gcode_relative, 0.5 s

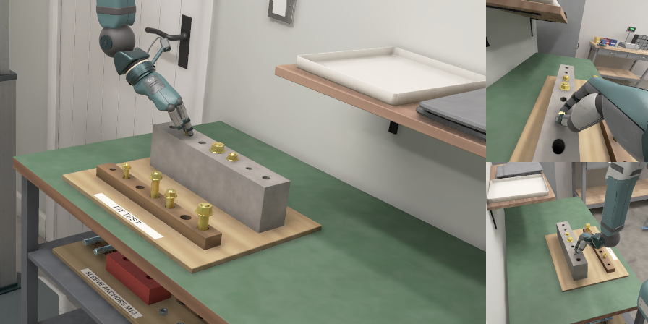R 591 185 121, 21 51 -84, 94 -33 3, 1, tips 18 35 124, 17 56 126, 6 45 63. Base. Camera 1711 -802 657, -64 67 -37, 69 72 11

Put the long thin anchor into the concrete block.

G91 G1 X0.6 Y1.3 Z22.1 A0.0 B0.0 C0.0 S7.5
M100 (thumb) 0.1 -26.5 8.0
M100 (index) -3.8 27.7 10.3
